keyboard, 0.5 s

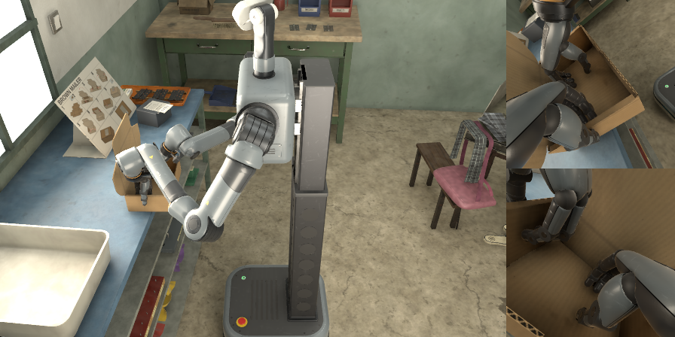R -398 1121 1386, -2 100 -1, -100 -2 -4, 35, tips 17 22 124, 26 73 125, 6 73 124, -15 73 121. L -407 1088 1242, -2 97 -23, 5 -23 -97, 15, tips 14 -38 124, 25 -67 123, 6 -71 122, -15 -70 120. Base. Camera 1981, -1 61 79, 100 2 0

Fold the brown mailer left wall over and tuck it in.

R> z3 thumb 0 -1 0 L> f1 k1 x15
